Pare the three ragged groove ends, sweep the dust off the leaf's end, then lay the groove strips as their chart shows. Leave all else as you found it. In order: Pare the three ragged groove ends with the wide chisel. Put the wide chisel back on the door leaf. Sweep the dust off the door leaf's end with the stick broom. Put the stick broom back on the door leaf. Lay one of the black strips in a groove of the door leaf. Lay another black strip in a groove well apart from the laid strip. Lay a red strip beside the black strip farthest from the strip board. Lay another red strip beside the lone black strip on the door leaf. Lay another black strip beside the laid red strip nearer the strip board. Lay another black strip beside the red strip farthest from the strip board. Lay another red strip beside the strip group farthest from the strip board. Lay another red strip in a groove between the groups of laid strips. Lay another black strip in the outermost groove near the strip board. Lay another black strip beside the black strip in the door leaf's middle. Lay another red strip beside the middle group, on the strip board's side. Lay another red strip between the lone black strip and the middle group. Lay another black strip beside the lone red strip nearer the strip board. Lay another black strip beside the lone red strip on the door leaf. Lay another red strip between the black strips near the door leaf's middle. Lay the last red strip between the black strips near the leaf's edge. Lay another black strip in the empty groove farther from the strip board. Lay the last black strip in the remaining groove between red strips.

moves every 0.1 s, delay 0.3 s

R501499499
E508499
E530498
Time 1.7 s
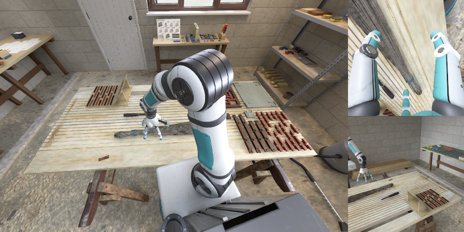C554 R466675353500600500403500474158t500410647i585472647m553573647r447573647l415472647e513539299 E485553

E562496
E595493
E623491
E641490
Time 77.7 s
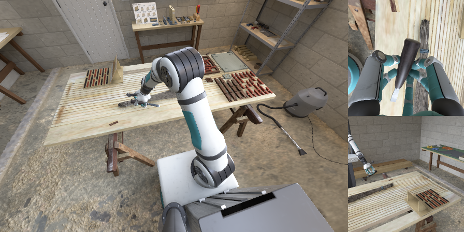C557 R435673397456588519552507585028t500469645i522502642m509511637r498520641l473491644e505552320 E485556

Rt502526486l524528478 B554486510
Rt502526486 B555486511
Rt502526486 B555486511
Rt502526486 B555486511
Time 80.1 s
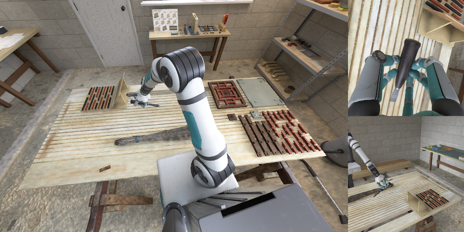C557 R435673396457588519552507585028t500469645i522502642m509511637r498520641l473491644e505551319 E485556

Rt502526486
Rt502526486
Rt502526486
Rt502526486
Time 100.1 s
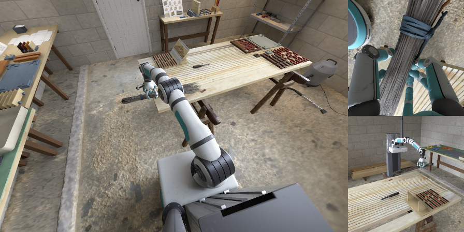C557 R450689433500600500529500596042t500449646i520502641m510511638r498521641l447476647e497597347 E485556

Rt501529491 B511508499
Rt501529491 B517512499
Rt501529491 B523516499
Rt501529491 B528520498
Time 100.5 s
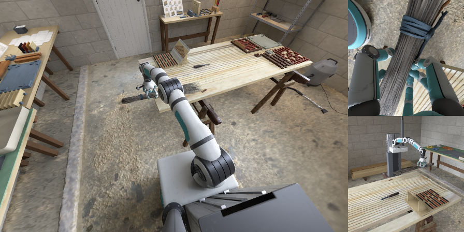C557 R449688433499600500529501596042t500449646i520502641m510511638r498521641l447476647e496597347 E485556

Rt501529491 B533523497
Rt501529491 B537525497
Rt501529491 B541528497
Rt501529491 B544531497
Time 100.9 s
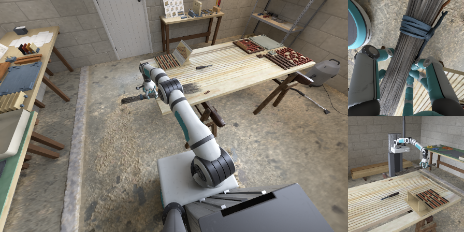C557 R449689433499600500529501596042t500449646i520502641m510511638r498521641l447476647e496598347 E485556

Rt501529491 B547533497
Rt501529491 B548533497
Rt501529491 B549534497
Rt501529491m489481483 B550535496
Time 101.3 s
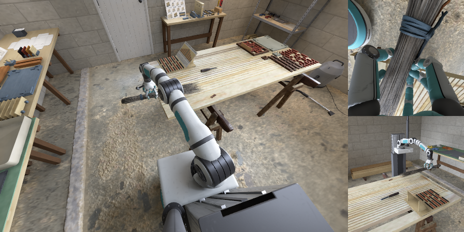C557 R449689433499600500529501596042t500449646i520502641m510511638r498521641l447476647e496597347 E485556

Rt501529491 B550535496
Rt501529491 B549534497
Rt501529491 B547533497
Rt501529491 B545531497
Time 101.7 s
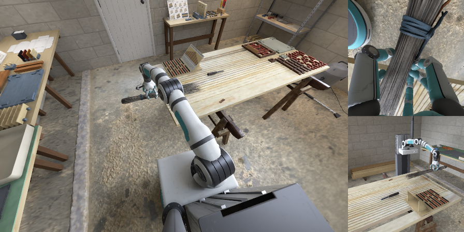C557 R449689433499600500529501596042t500449646i520502641m510511638r498521641l447476647e496597347 E485556

Rt501529491 B542529497
Rt501529491 B539527497
Rt501529491 B535524497
Rt501529491 B530521498
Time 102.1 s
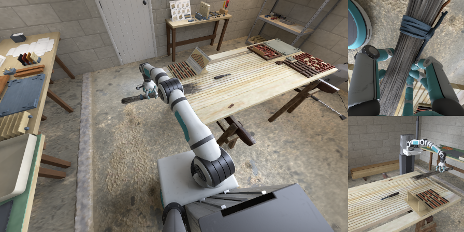C557 R449689433499600500529501596042t500449646i520502641m510511638r498521641l447476647e497597347 E485556

Rt501529491 B525517498
Rt501529491 B520514499
Rt501529491 B514510499
Rt501529491 B508506499
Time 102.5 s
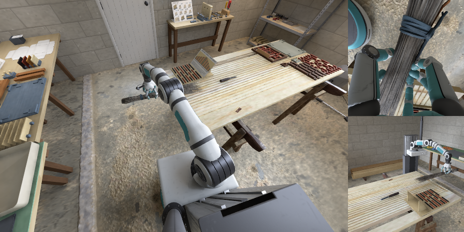C557 R450689433499600499529501596042t500449646i520502641m510511638r498521641l447476647e497597346 E485556

Rt501529491
Rt501529491
Rt501529491
Rt501529491
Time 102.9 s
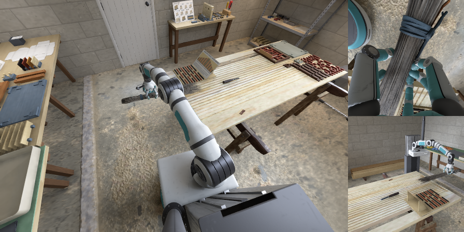C557 R450689433500600499529501596042t500449646i520502641m510511638r498521641l447476647e497596346 E485556

Rt501529491
Rt501529491
Rt501529491
Rt501529491
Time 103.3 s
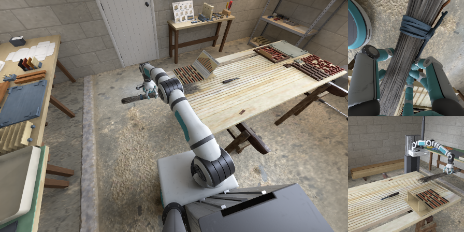C557 R449689433499600500529501596042t500449646i520502641m510511638r498521641l447476647e496597347 E485556

Rt501529491
Rt501529491
R503497498t501529491
R509496496500500500500t501529491
R517493492499500501500t501529491
R529489487499499502500t501529491
R539486482498498502500t501529491
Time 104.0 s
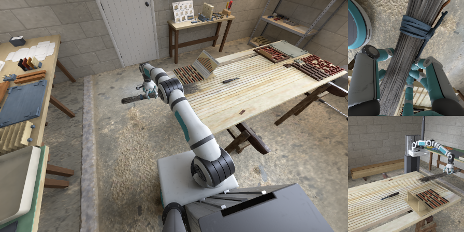C557 R450689433499600500529501596042t500449646i520502641m510511638r498521641l447476647e496597347 E485556

R545484479498499503500t501529491
R547484479497499503500t501529491
R548484479497499503500t501529491
R547484479497498503500t501529491
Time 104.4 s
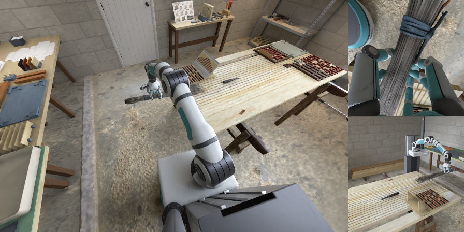C557 R461685428497600498527503596042t500449646i520502641m510511638r498521641l447476647e503582344 E485556

R547484478497498502500t501529491
R547484479497499502500t501529491
R547485479497499503500t501529491
R547485479497498503500t501529491
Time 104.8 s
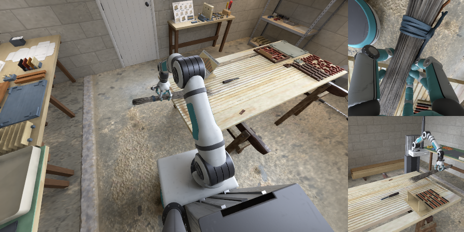C557 R480679419491599494525508596042t500449646i520502641m510511638r498521641l447476647e514566338 E485556

R548484479497498502500t501529491
R547484479497499502500t501529491
R547485479497499503500t501529491
R547485479497498503500t501529491
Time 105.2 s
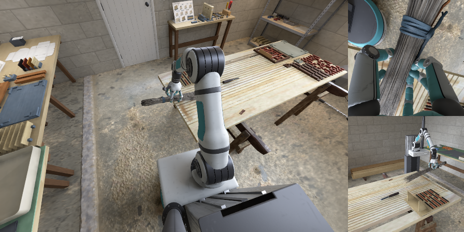C557 R500673409486599490522513597042t500449646i520502641m510511638r498521641l447476647e525555331 E485556

R547485479497498502500t501529491
R546485479498499502500t501529491
R545486479498499502500t501529491
R542490481497499502500t501529491
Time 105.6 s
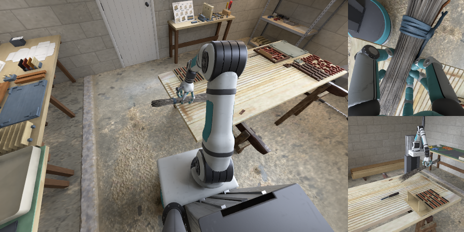C557 R520667400481597486519517597042t500449646i520502641m510511638r498521641l447476647e535548324 E485556

R532501485498499502500t501529491
R521509491499499501500t501529491
R510512495t501529491
R503510498t501529491
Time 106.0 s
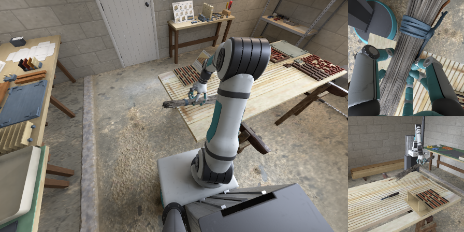C557 R539662391477596483517521596042t500449646i520502641m510511638r498521641l447476647e542544319 E485556

Rt501529491
R500500499t501529491
R500498499500500499500t501529491
Rt501529491
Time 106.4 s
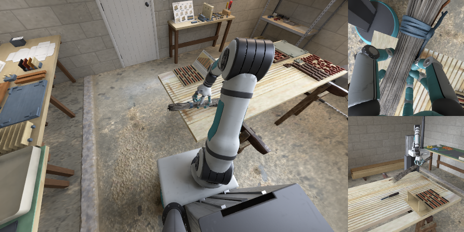C557 R545667389475595482516523596042t500449646i520502641m510511638r498521641l447476647e545546320 E485556

R500500499t501529491
R499504498501500500500t501529491
R497510497502501501500t501529491
R495518497503501501500t501529491
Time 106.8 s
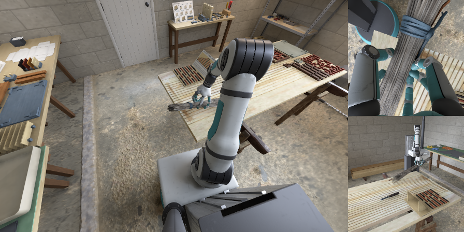C557 R544667389476595482516523596042t500449646i520502641m510511638r498521641l447476647e545546320 E485556

R493525496503501502500t501529491
R488526494504502502500t501529491
R482522491504502502500t501529491
R470514485t501529491
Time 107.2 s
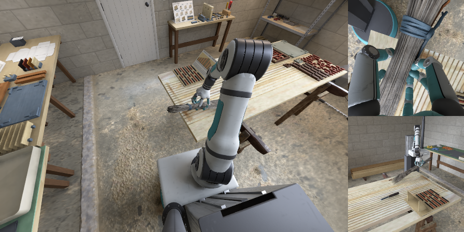C557 R543673388474595484516521596042t500449646i520502641m510511638r498521641l447476647e545547322 E485556

R460506480t501529491
R453501477t501529491i477481489
R451498476t501529491
R450498476t501529491
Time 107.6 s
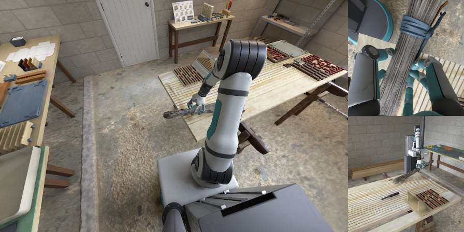C557 R534683384472595489518516597042t500449646i520502641m510511638r498521641l447476646e543548323 E485556

R450498476t501529491
R450498476t501529491
R450497476t501529491
R450497476t501529491
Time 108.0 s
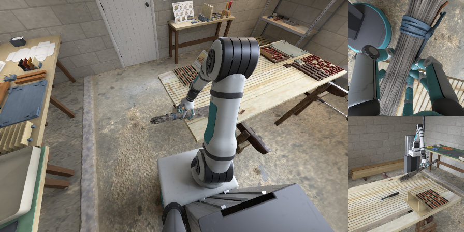C557 R513683375473596490518516597042t500449646i520502641m510511638r498521641l447476646e534544318 E485556

R451498476t501529491
R451498476t501529491
R451498476t501529491
R450497476t501529491
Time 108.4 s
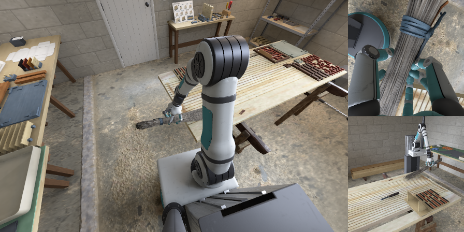C557 R491683365473596490518516597042t500449646i520502641m510511638r498521641l447476646e525541312 E485556

R450497476t501529491
R450497477t501529491
R451498477t501529491
R451498477t501529491
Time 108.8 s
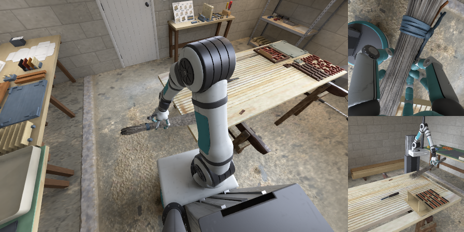C557 R469683355473596490518516597042t500449646i520502641m510511638r498521641l447476646e516541308 E485556

R450497477t501529491
R450497477t501529491
R450497477t501529491
R450497477t501529491
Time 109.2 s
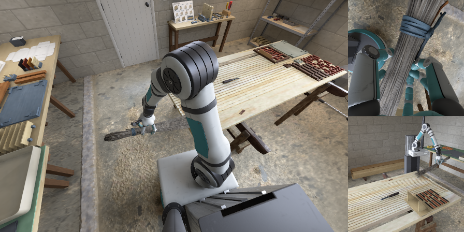C557 R447683345473596490518516597042t500449646i520502641m510511638r498521641l447476646e507542305 E485556

R453494478t501529491
R460484481t501529491
R469473485t501529491
R478463489
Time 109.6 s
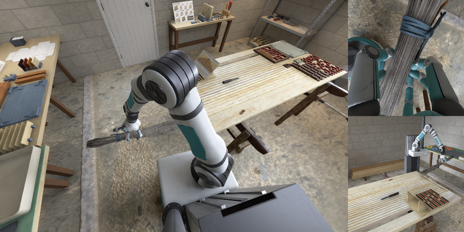C557 R425682335473596490518516597042t500449646i520502641m510511638r498521641l447476646e497546301 E485556

R487462493
R495476497
hold
R501498500
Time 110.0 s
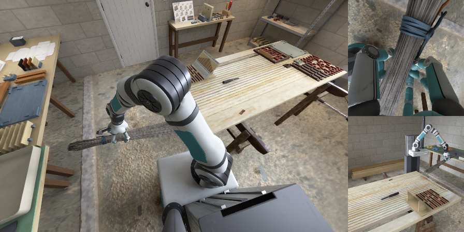C557 R410672328472595489518516597042t500449646i520502641m510511638r498521641l447476647e495545296 E485556

hold
R504495500
R511488504
R522483510
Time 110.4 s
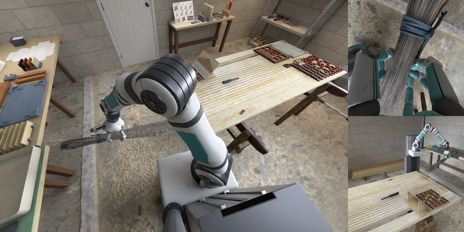C557 R408667328471595489518517597042t500449646i520502641m510511638r498521641l447476647e496544295 E485556

R537488517
R547496522
R551499524
R551499523
